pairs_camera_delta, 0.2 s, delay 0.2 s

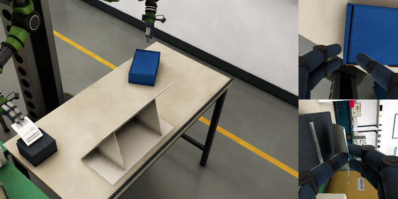R -547 88 1426, 76 54 -36, 13 -67 -73, 0, tips 0 -8 145, 12 8 146, -12 6 147. L -3 -342 1878, -6 75 66, -15 65 -75, 20, tips 0 19 145, 12 -18 147, -12 -18 147. Base. Camera 2012, 5 -72 -69

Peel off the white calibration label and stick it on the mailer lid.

R: position x=+0 y=-3 z=-2 rotation rx=-0.3 ry=+0.3 rz=-0.4 thumb thumb_x=+0 thumb_y=+1 thumb_z=-1 index index_x=+0 index_y=-1 index_z=+0 middle middle_x=+0 middle_y=-2 middle_z=-1 | L: position x=+0 y=+0 z=+0 grip=+1 thumb thumb_x=+0 thumb_y=+0 thumb_z=+0 index index_x=+0 index_y=+0 index_z=+0 middle middle_x=+0 middle_y=+0 middle_z=+0 | base forward=+0 left=+0 turn_left=+0.0
